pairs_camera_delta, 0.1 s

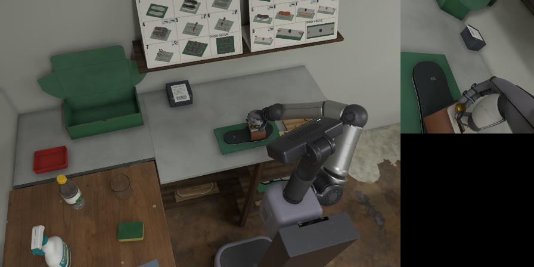R 243 -36 1505, -1 60 80, -63 -63 46, 11, tips 10 28 104, 19 51 105, 6 52 105, -8 35 48. Base. Camera 1274, 2 -60 -80

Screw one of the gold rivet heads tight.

position x=-1 y=-1 z=+0 rotation rx=+0.0 ry=+18.9 rz=+25.8 grip=-11 thumb thumb_x=+4 thumb_y=+10 thumb_z=-3 index index_x=+0 index_y=-3 index_z=-1 middle middle_x=+0 middle_y=-4 middle_z=-1 | base forward=+0 left=+0 turn_left=+0.0
